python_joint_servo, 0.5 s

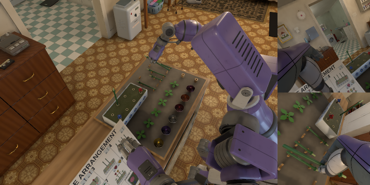R joints 118 60 -79 89 99 -69 -58, 582 -287 119, 24 -24 -94, 21 96 -19, 0, tips 15 37 125, 16 54 126, 6 44 69, -10 41 61. L joints 136 117 -59 127 123 -63 -2, 343 350 352, 40 -26 -88, -83 29 -47, 96, tips 15 12 123, 21 -106 124, 4 -106 125, -13 -107 122. Torso joints 337. Base. Camera 223 503 909, 33 -52 -78, -88 -46 -7
right.servo_j([2.061, 1.056, -1.377, 1.548, 1.732, -1.211, -1.018])
right.gripper.move(0.000)
right.move_thumb(0.015, 0.037, 0.125)
right.move_index(0.016, 0.054, 0.126)
right.move_middle(0.006, 0.044, 0.069)
right.move_ring(-0.010, 0.041, 0.061)
left.servo_j([2.368, 2.039, -1.023, 2.210, 2.149, -1.091, -0.027])
left.gripper.move(0.096)
left.move_thumb(0.015, 0.012, 0.123)
left.move_index(0.021, -0.106, 0.124)
left.move_middle(0.004, -0.106, 0.125)
left.move_ring(-0.013, -0.107, 0.122)
torso.move(0.337)
base.move(0.000, 0.000, 0.000)

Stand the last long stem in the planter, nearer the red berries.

right.servo_j([2.112, 1.190, -1.317, 2.116, 1.341, -1.041, -0.569])
right.move_thumb(0.016, 0.043, 0.123)
right.move_index(0.017, 0.048, 0.124)
right.move_ring(-0.010, 0.041, 0.062)
left.servo_j([2.368, 2.039, -1.022, 2.210, 2.148, -1.091, -0.027])
